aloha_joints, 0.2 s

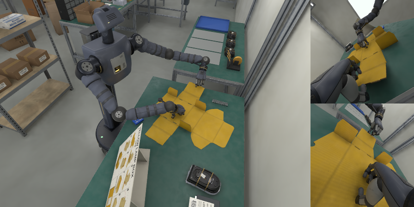R joints 53 6 -59 68 69 -62 -37, 558 96 799, 2 6 -100, 16 99 6, 19, tips 16 23 106, 17 70 108, 6 43 74, -10 41 66, -21 39 59. L joints 39 50 -18 54 104 -91 -89, 542 423 846, 9 -28 -96, -26 92 -30, 19, tips 16 -22 105, 17 -70 107, 6 -44 74, -10 -40 66, -21 -39 60. Torso joints 659. Base. Camera 910 -684 1797, -40 56 -72, 80 59 2
[0.676, 0.870, -0.313, 0.944, 1.808, -1.596, -1.549, 0.20, 0.016, -0.022, 0.105, 0.017, -0.070, 0.107, 0.006, -0.044, 0.074, -0.010, -0.040, 0.066, -0.021, -0.039, 0.060, 0.927, 0.112, -1.036, 1.181, 1.211, -1.075, -0.645, 0.20, 0.016, 0.023, 0.106, 0.017, 0.070, 0.108, 0.006, 0.043, 0.074, -0.010, 0.041, 0.066, -0.021, 0.039, 0.059, 0.659, 0.000, 0.000, 0.000]

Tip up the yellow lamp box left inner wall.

[0.656, 0.884, -0.332, 1.103, 1.831, -1.542, -1.411, 0.13, 0.019, -0.029, 0.104, 0.017, -0.070, 0.107, 0.006, -0.044, 0.074, -0.010, -0.040, 0.066, -0.021, -0.039, 0.060, 0.910, 0.107, -1.033, 1.147, 1.227, -1.057, -0.684, 0.21, 0.018, 0.021, 0.110, 0.017, 0.070, 0.107, 0.006, 0.044, 0.074, -0.010, 0.040, 0.065, -0.020, 0.039, 0.059, 0.659, 0.000, 0.000, 0.000]
